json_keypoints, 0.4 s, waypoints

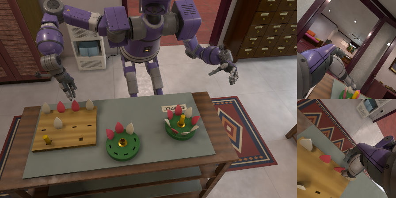R 239 -486 809, 56 17 -81, -83 14 -54, 31, tips 15 24 125, 23 70 126, 7 70 125, -10 40 66. L 436 254 946, 40 -91 -12, -86 -33 -38, 96, tips 15 12 123, 21 -106 124, 4 -106 125, -13 -107 122. Base. Camera 1055 -346 1612, -63 23 -74, 30 95 3
{"right": {"points": [172.7, -506.3, 906.5, 260.6, -489.5, 822.6, 217.9, -482.1, 795.1], "thumb": [14.9, 23.6, 124.7], "index": [23.3, 70.2, 125.5], "middle": [6.8, 69.6, 124.7], "ring": [-9.8, 40.4, 65.9]}, "left": {"points": [388.1, 363.1, 960.3, 386.2, 234.9, 924.0, 486.4, 273.4, 967.9], "thumb": [15.0, 12.0, 123.1], "index": [21.1, -105.7, 124.2], "middle": [4.0, -106.2, 125.3], "ring": [-12.6, -106.9, 121.5]}, "base": [0.0, 0.0, 0.000]}

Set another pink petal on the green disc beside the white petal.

{"right": {"points": [188.1, -501.3, 884.4, 271.0, -483.6, 797.2, 238.1, -477.9, 776.1], "thumb": [15.0, 30.6, 124.7], "index": [23.3, 63.4, 125.6], "middle": [5.8, 65.6, 125.7], "ring": [-9.9, 40.8, 65.5]}, "left": {"points": [388.4, 363.0, 960.0, 386.4, 234.8, 923.7, 486.6, 273.2, 967.6]}}
